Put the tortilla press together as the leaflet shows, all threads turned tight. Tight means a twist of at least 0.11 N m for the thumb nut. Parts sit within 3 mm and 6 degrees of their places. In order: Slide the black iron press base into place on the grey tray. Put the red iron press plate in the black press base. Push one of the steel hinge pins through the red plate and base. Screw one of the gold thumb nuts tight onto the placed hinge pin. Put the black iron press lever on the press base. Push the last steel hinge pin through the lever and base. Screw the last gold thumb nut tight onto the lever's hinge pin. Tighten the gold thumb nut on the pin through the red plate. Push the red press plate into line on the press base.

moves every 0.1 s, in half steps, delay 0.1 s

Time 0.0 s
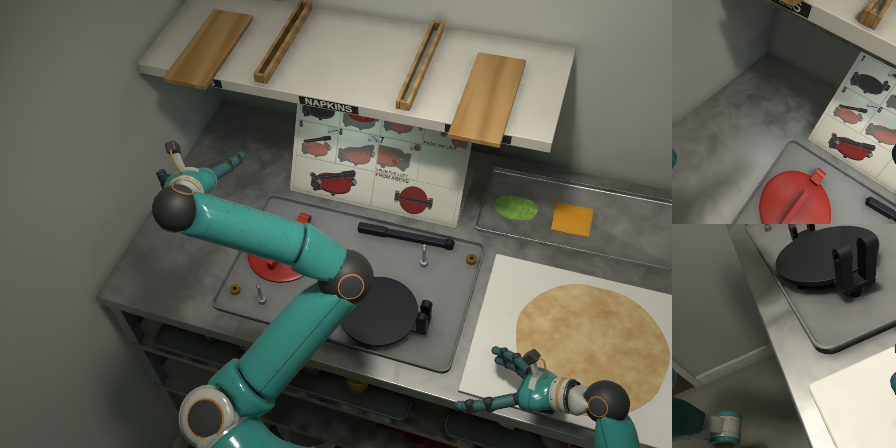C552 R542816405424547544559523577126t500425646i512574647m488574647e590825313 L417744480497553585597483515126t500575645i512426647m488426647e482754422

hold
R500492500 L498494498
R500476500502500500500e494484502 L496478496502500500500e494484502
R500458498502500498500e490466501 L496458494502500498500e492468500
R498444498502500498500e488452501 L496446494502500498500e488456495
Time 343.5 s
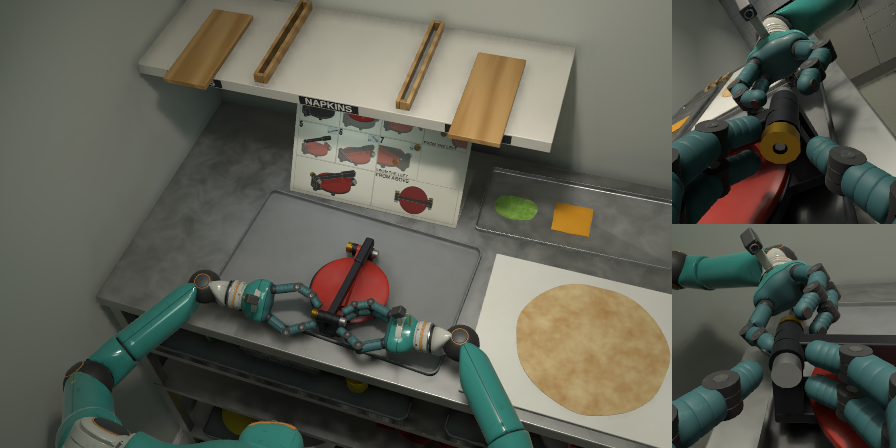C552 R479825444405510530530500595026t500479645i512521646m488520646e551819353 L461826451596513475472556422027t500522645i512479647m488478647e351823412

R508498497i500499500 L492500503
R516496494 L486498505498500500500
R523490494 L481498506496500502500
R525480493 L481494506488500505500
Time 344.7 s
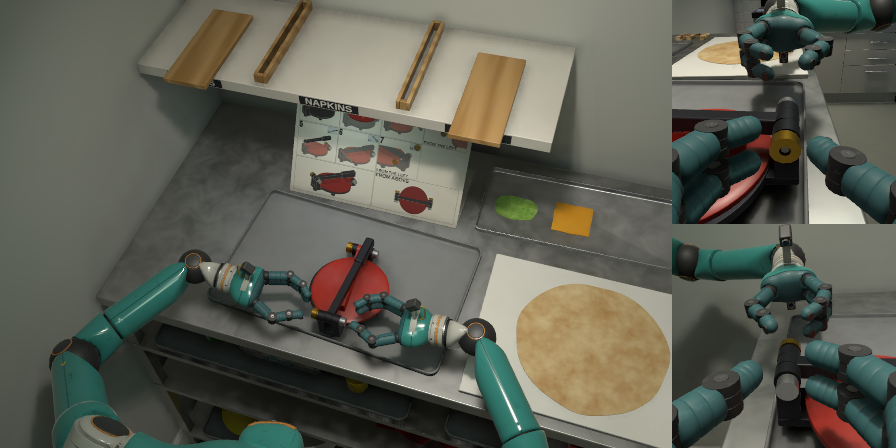C552 R486816442405510530530500595025t500479645i512521647m488520646e556815351 L455819453592521467466500406027t500522645i512478647m488478647e347809420

L498488502475500511500
L500494500487500507500
hold
hold
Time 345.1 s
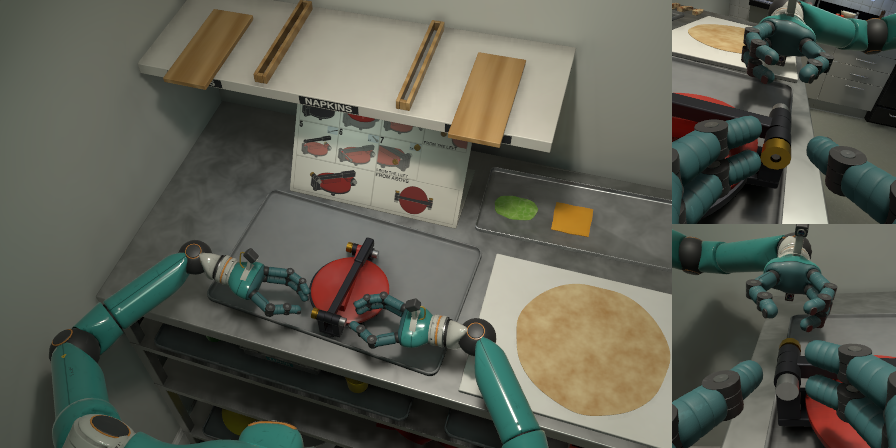C552 R486816442405510530530500595025t500479645i512521647m488520646e556815351 L454817454590522463467483407027t500522645i512478647m488478647e348806422

hold
B504500500
B516499500
L500500504 B532499499
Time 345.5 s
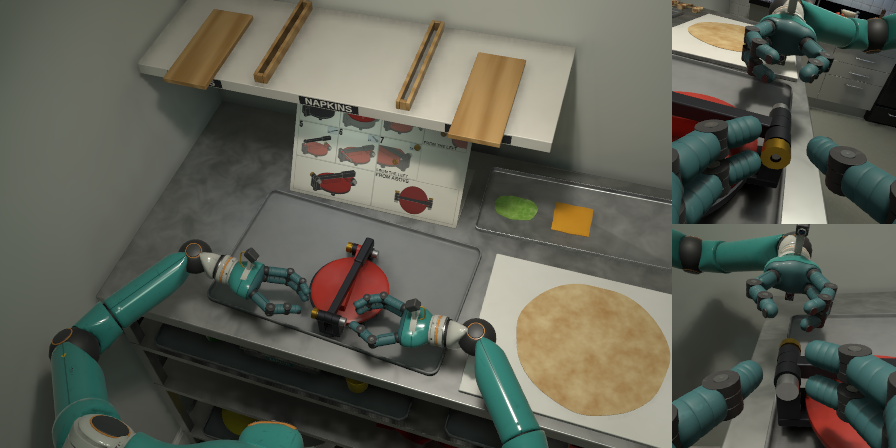C552 R486816442405510530530499595025t500479645i512521647m488520646e557815353 L455817454590523464467483407027t500522645i512478647m488478647e349806424

B545499498
B552498498
B552498499
B544499499
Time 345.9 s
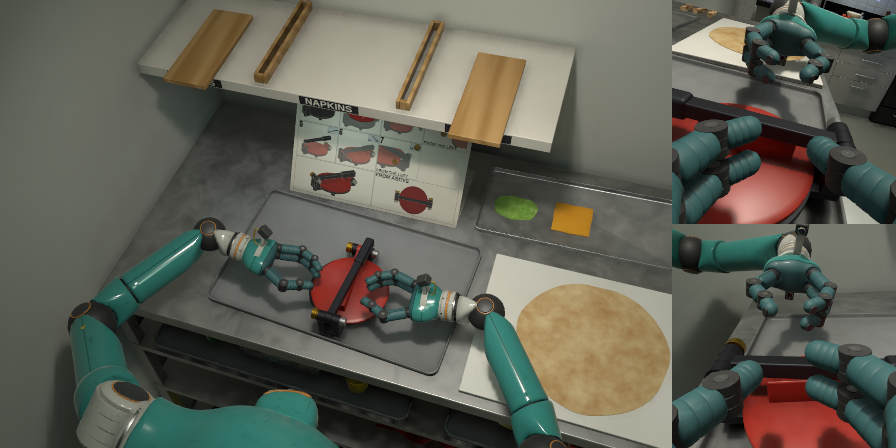C552 R494816461405510530531500595025t500479645i512521647m488520646e565815372 L463817474590523463467483407027t500522645i512478647m488478647e357806444

B532499499
B515499500
hold
hold
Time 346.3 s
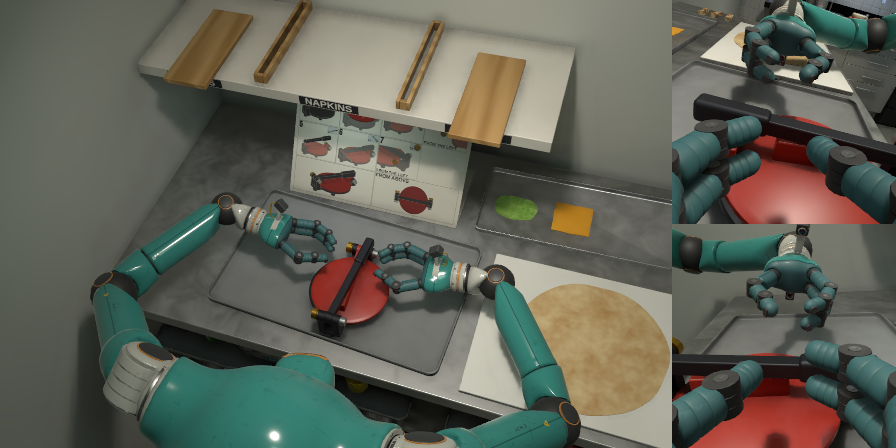C552 R499817473405510530530500595025t500479645i512521647m488520646e569815381 L468818485590522463466482408027t500522645i512478647m488478647e361806453

hold
hold
hold
hold
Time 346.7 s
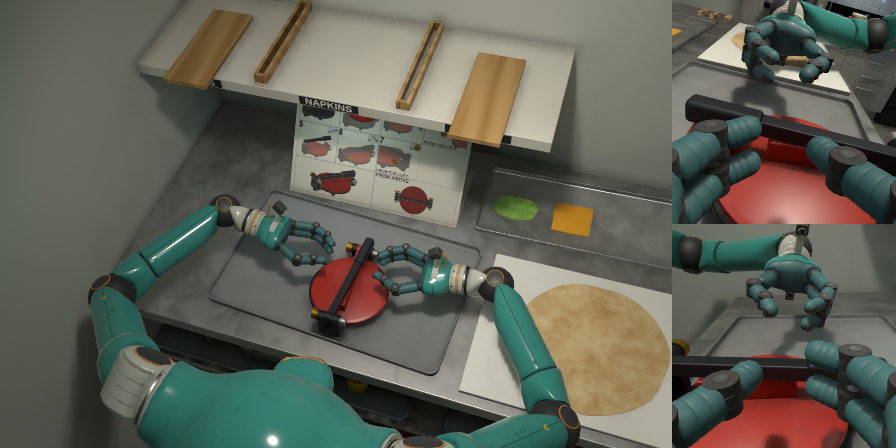C552 R499816471405510530531500595025t500479645i512521647m488520646e568815380 L467817484590523463466483407027t500522645i512478647m488478647e361806452

hold
R503502506496500500500 L503502506496500502500
R506506517492502501500 L506506517490500503500
R507510529486504502500 L511510529485502506500
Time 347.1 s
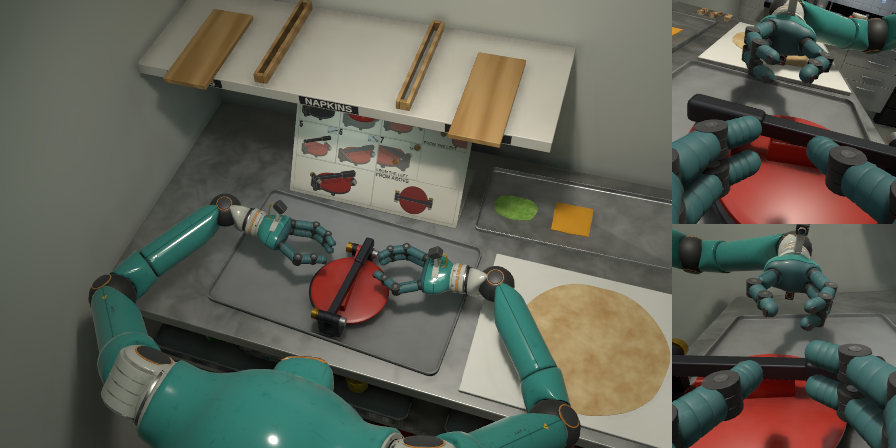C552 R499816472405511530531502595025t500479645i512521647m488520646e568814381 L468817485590523463467480408027t500522645i512478647m488478647e363806453

R510514539482504502500 L516512538479502510500
R513518545478504504500 L519516546475502511500
R515524547476504503500 L520522550475504511500
R512530539482504502500 L517530542479502510500
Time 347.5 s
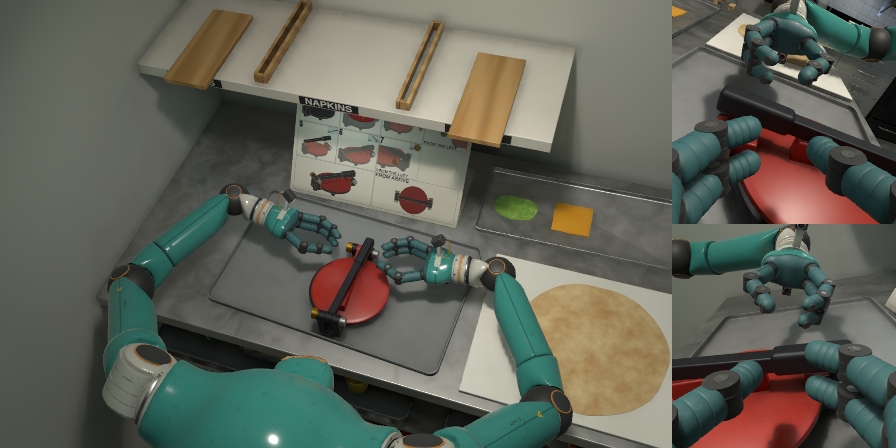C552 R501820481406513531533516593025t500479645i512521647m488520646e564812389 L471821493588522457467463413027t500522645i512478647m488478647e377805459

R509534531488504501500 L514534533485500508500
R506536517 L508536519
R503532510 L505532511498500502500
R503524506 L503526508
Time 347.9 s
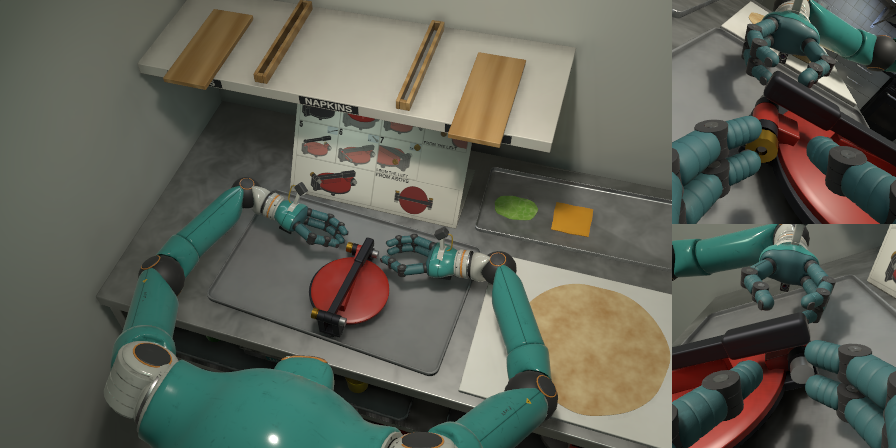C552 R503827487406514532534524591025t500479645i512521647m488520646e559813394 L474828499586522454468453418027t500522645i512478647m488478647e387805461

R500516504 L500518504
L500510502
R500502500
L500500500
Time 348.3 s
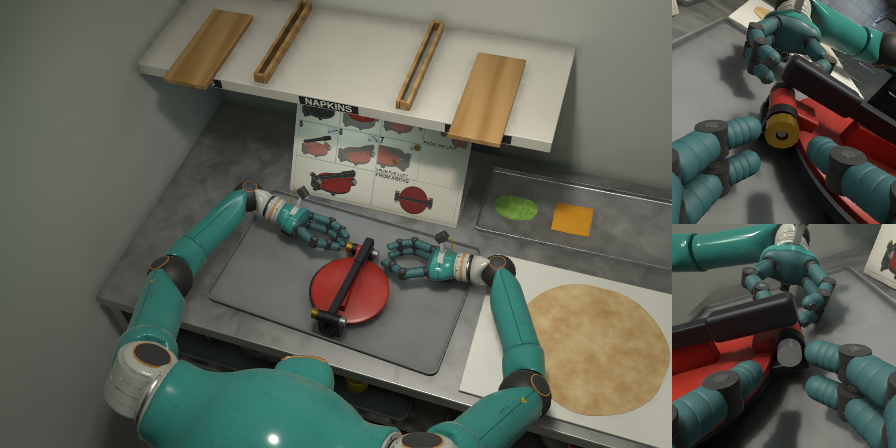C552 R503830488406514532535524591025t500479645i512521647m488520646e558814394 L474831500586522454468453418027t500522645i512478647m488478647e390806461

hold
Rt500499500m500501500 Li500501500m500501500
R494502503t500503499i500497499m500498499 L504502498498500500500
R489504505t500501500i500499500m500499500 L510502495494500501500
R481504508500502500500t500504499i500497499m500497499 L513504493492498503500
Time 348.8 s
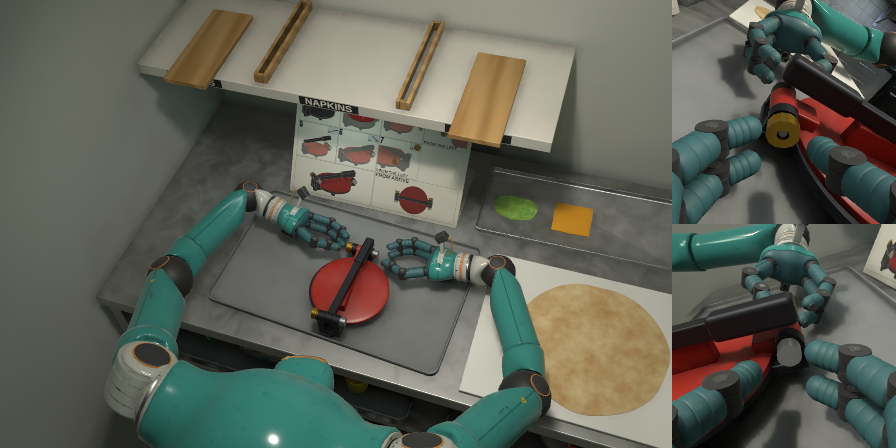C552 R503831488406515532535524591024t500479645i512520646m488520646e558814395 L475831500586522454468452418026t500522646i512479647m488479647e390806461

R479504510t500508498i500493498m500494499 L515504492490498503500
R481504508t500511496i500491497m500491498 L515504492494500503500
R485502506t500497501i500502501m500501501e497496506 L513500495
R490502503 L510498497500500500500
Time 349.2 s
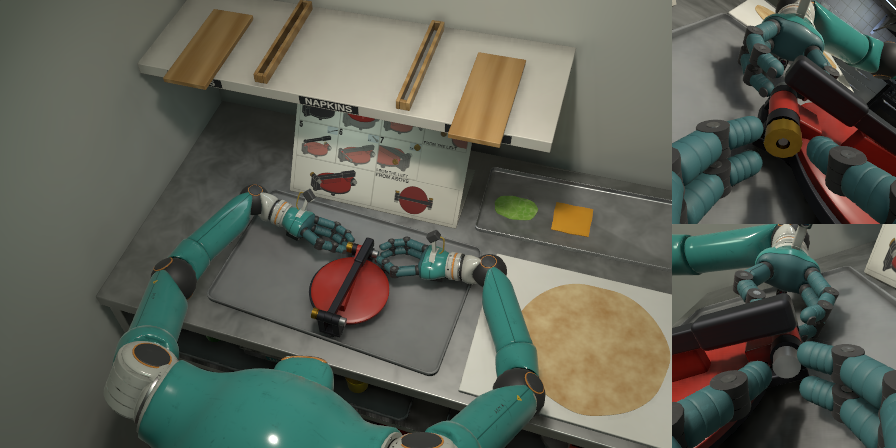C552 R498832490407515533535524590009t500488642i512513644m488514645e556814396 L478832498586521453470447421026t500522646i512479647m488479647e391807461

R494500503m500506502 L506500497
Rt500496502
R498500500t500499501
Rt500503500i500496500m500496500 L500500500t500496500i500505500m500504500
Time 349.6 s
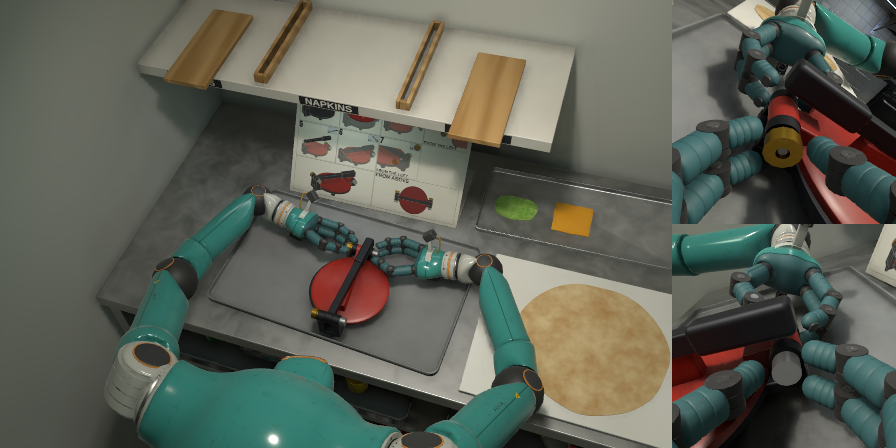C552 R497832490407515533536524590023t500479646i512519647m488519647e556814396 L479832498586521453470447421026t500522646i512479647m488479647e392807461

Rt500505500i500495500m500495500 Lt500495500m500505500
Rt500505500i500495500m500495500 Lt500495500i500505500m500505500
Rt500505500i500495500m500495500 Lt500495500i500505500m500505500
Rt500505500i500495500m500495500 Lt500494497i500504498m500504498
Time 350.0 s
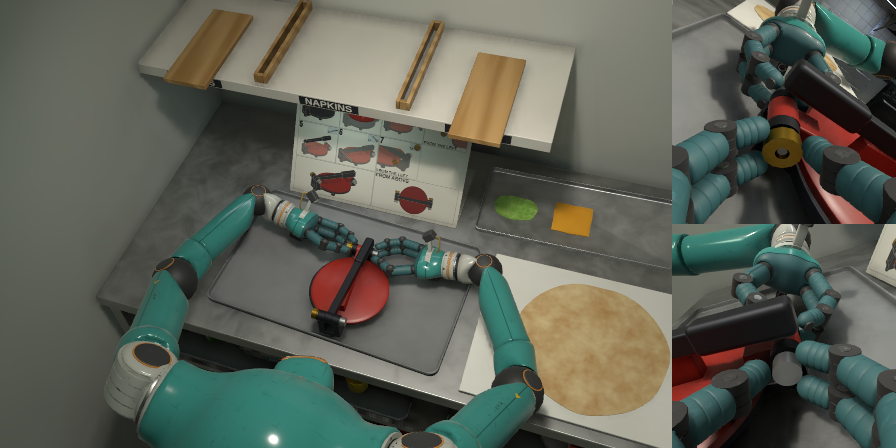C552 R497832490407515533536524590013t500484646i512514647m488514647e556814396 L479832498586521453470447421018t500519646i512484647m488484647e392807461

Rt500504499i500497499m500497499 Lt500486494i500511496m500510496
Rt500510496i500493497m500492497 Lt500479489i500516492m500515493
Rt500515493i500489495m500488495 Lt500479490i500516493
Rt500514493i500490496m500489495 Li500516493m500515494
Rt500515493i500489496m500488495 Lt500479490i500516493
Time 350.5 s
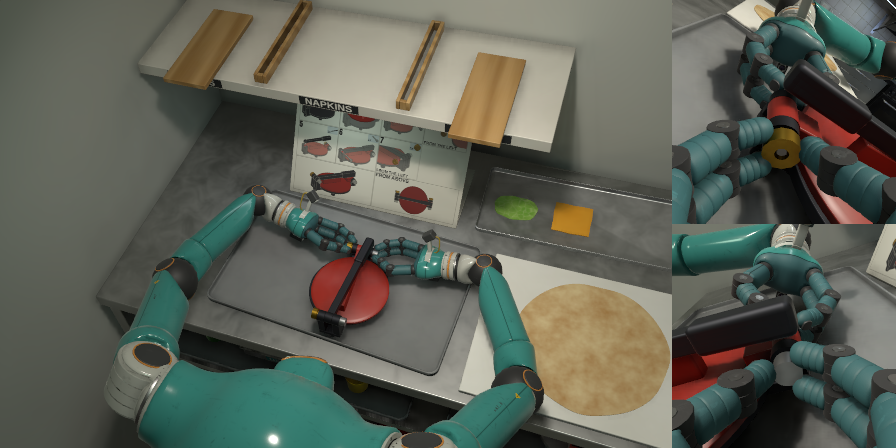C552 R497832490407515533535524590007t500487645i512511646m488512646e556814396 L479832498586521453470447421014t500517645i512486646m488486646e392807461

Lm500516493
Rt500515493i500489496m500487495 Lm500515494
Rt500516493
L498500500502500500500
L498500500512500497500
L498500500523500491500
L498500498529500489500e475502497
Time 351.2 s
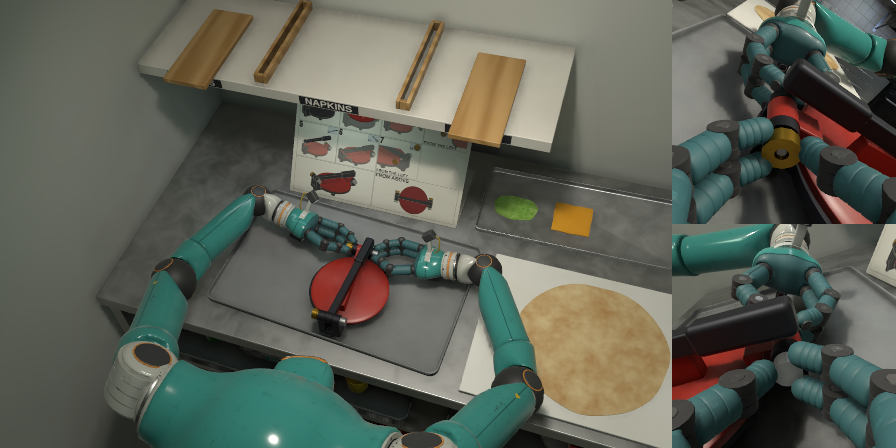C552 R497832490407514533536524590007t500487645i512511646m488512646e556814396 L479832498586522455469453418013t500517645i512486646m488486646e389808460

L498500498531500489500
Rt500517492i500488495m500486494 L498500498531500489500
L498500500529500489500
L498500500529500489500
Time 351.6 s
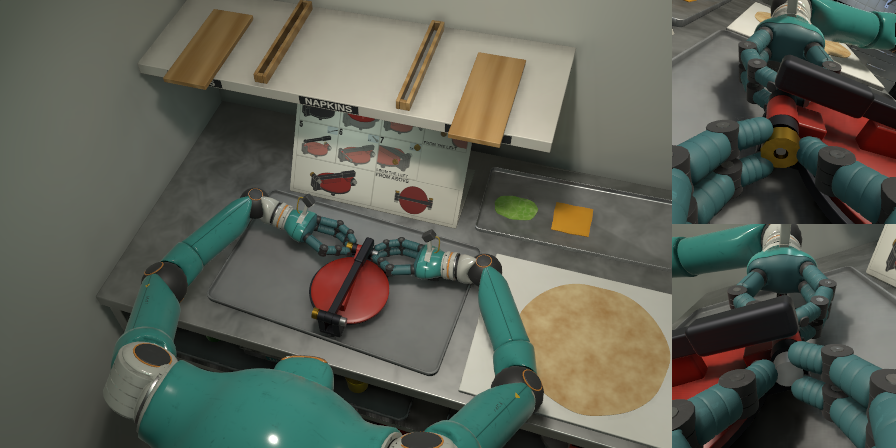C552 R497832490407514533536524590007t500487645i512511646m488512646e555814396 L479832498588524460466476409012t500515644i512485646m488487646e384809459

L498500500529500489500
L498500500519500492500i500518493
hold
hold
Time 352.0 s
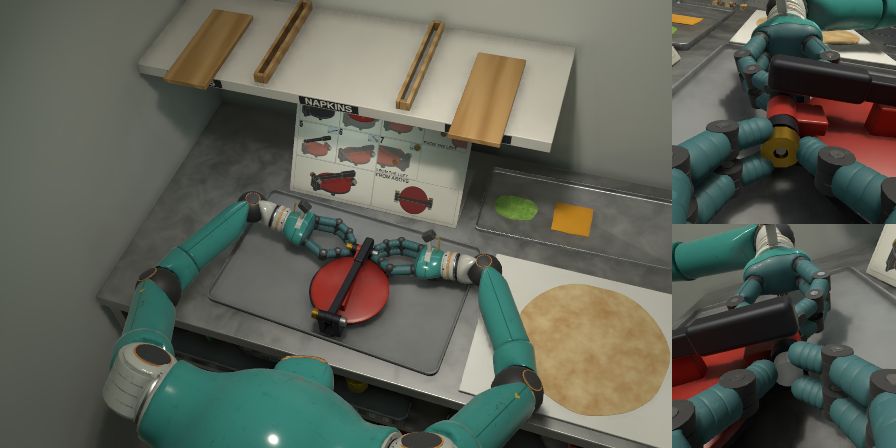C552 R497832490407514533536524590007t500488645i512511646m488512646e555814396 L479832498590524464465493407012t500515644i512485646m488487646e382811458

Lt500485494i500514495m500511496
Lt500495498i500505498m500504498
Lt500501500i500499500m500499500
Rt500516492i500489495m500487494 Lt500502500i500498500m500498500
Lt500503500i500497500m500497500
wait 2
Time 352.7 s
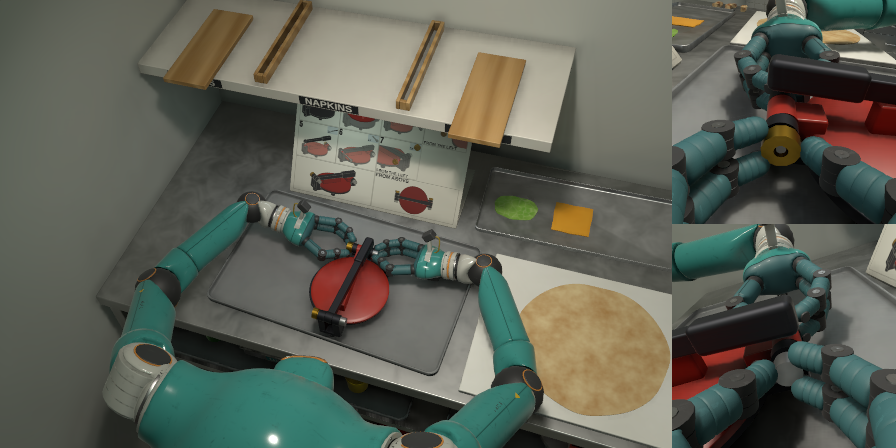C552 R497832490407514533536524590007t500487645i512511646m488512646e556814396 L479832498590524464465493407020t500519644i512481646m488483646e382811458

hold
L502500500498500502500t500501500i500499500m500497500
L502498500487500505500
L502498502475500509500i500499500m500497500
L502500502471500511500t500502501i500499500
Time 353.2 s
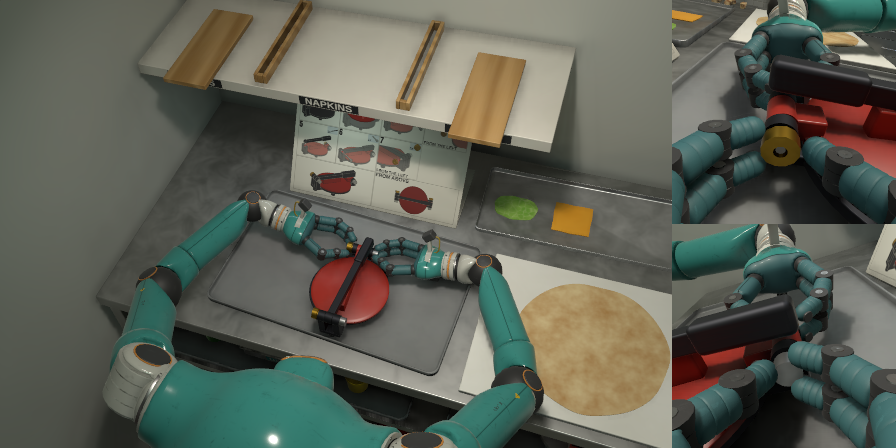C552 R497832490407515533536524590007t500487645i512511646m488512646e556814396 L479832498589524462465482408022t500520644i512480646m488481646e384810459

L500500502469502511500i500499500m500498500
Rt500517492m500486494 L500500502469502511500i500499500
L502500502469500511500
L502500502469500511500
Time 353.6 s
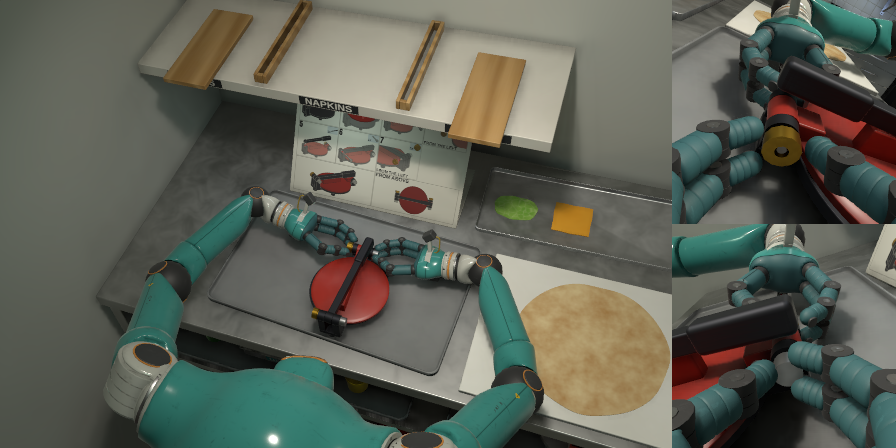C552 R497832490407514533536524590007t500487645i512511646m488512646e556814396 L479832498587522456467458415025t500521645i512479646m488479646e389808460

L500500502471500511500
L500500502483500508500
L500500500
hold
